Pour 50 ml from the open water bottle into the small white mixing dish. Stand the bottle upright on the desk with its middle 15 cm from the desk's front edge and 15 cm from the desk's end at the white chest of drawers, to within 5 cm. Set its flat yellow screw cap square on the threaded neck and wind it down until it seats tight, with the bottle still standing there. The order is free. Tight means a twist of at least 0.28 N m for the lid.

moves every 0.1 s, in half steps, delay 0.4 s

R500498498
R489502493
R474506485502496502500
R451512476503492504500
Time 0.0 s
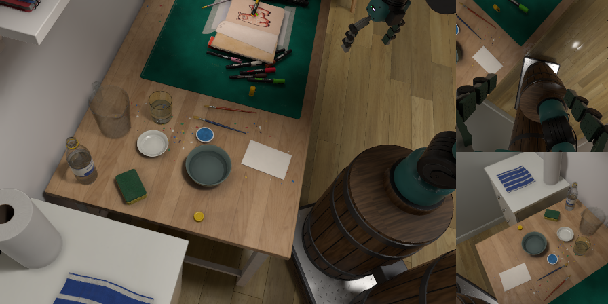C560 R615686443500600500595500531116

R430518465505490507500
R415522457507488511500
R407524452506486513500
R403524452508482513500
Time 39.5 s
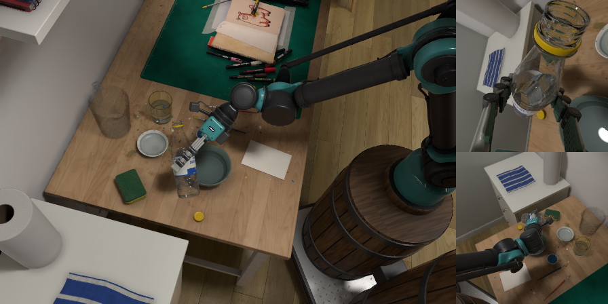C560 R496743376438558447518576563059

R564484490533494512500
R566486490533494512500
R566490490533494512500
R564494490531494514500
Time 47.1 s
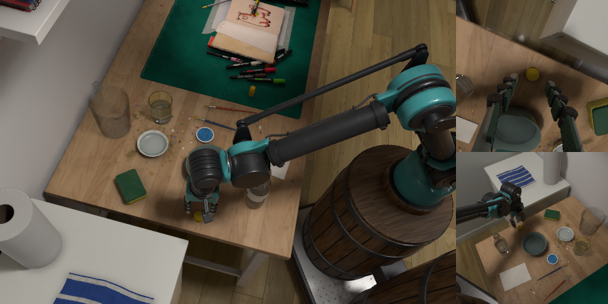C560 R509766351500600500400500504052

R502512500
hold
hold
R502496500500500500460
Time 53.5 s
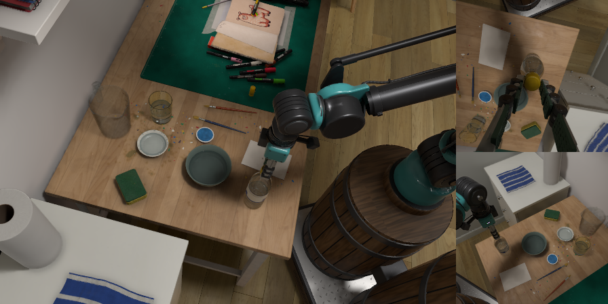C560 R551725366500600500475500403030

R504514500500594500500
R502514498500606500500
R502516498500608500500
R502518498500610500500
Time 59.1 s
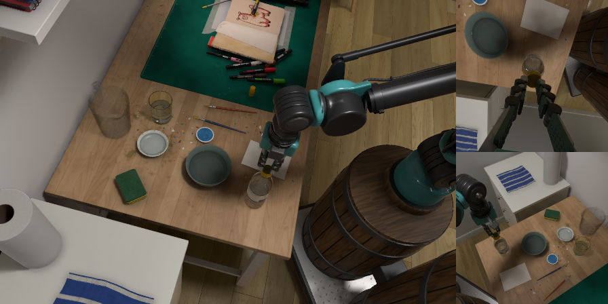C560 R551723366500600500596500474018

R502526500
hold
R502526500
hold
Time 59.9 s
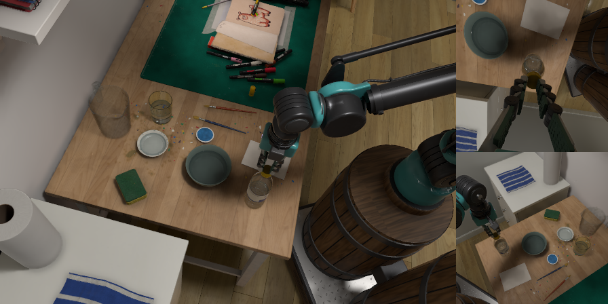C560 R551724366500600500596500474019

R502540500500528500500
R500540498500544498500
R500540498498556498500
R498540498498562500500
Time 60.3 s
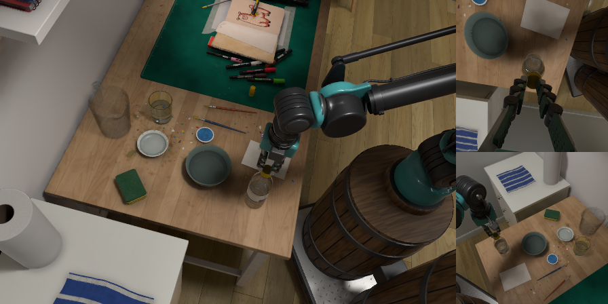C560 R551724366499600500596501472020

R498542500500558500500
R498540500500536500500
R498540500500514500500
hold
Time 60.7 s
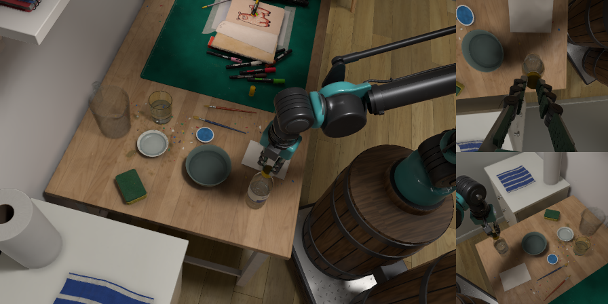C560 R552724366500600500581500442020

hold
R498530500
R498518500
R498506500
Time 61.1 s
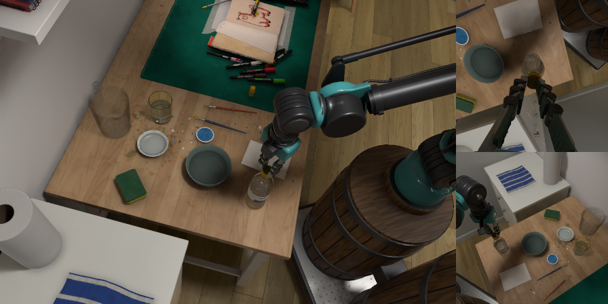C560 R552724366500600500568500426020

R500494500500504502531
R500476500
R502456500
R502442500
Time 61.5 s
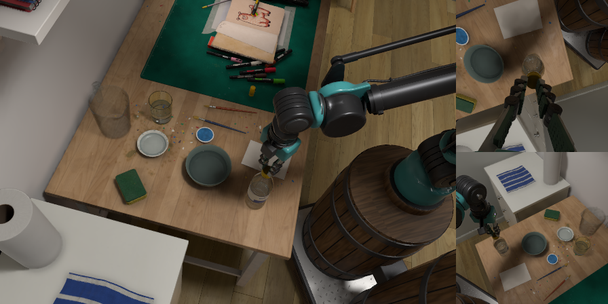C560 R552724366501600500567500426018

R502436500
R504438500
R504448499
R502468498
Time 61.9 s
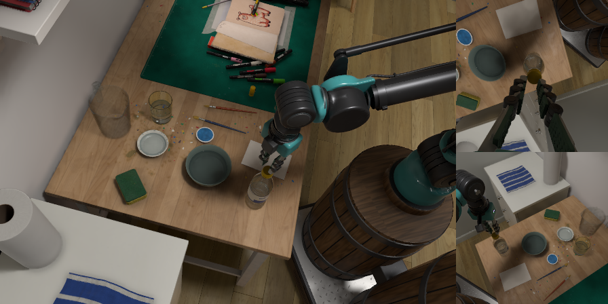C560 R551717366500600500566500425025

hold
hold
hold
hold
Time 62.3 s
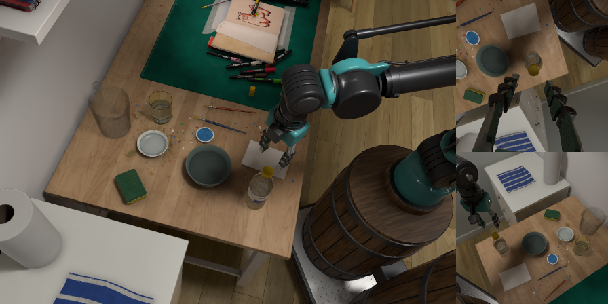C560 R551706366500600500566500425050

hold
hold
hold
hold
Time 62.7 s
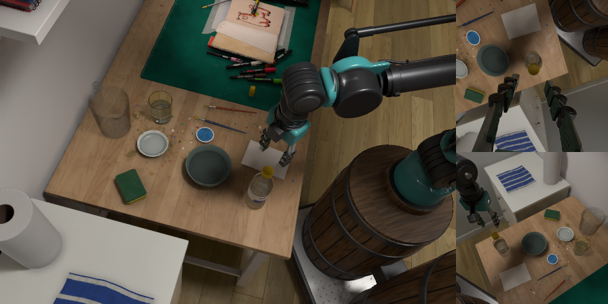C560 R551705366500600500566500425050

hold
hold
hold
hold
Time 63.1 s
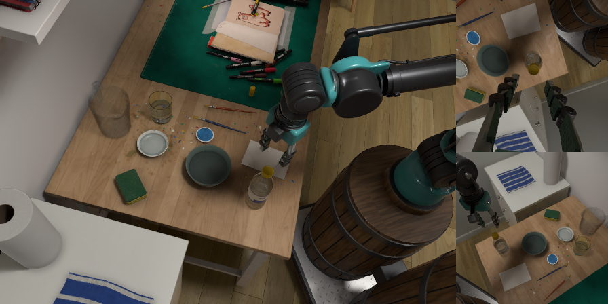C560 R551705366500600500566500425050

hold
hold
hold
hold
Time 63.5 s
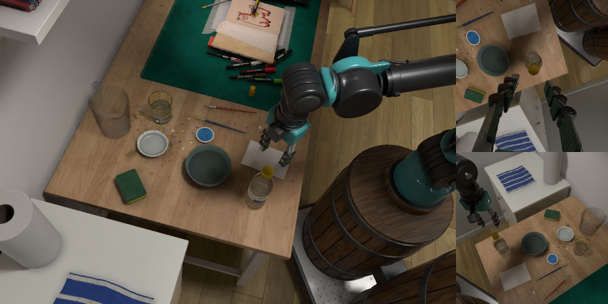C560 R551705366500600500566500425050

hold
hold
hold
hold
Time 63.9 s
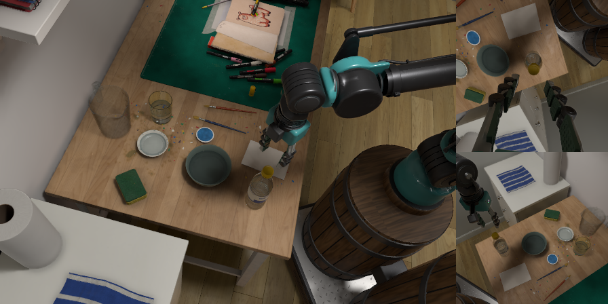C560 R551705366500600500566500425050

done
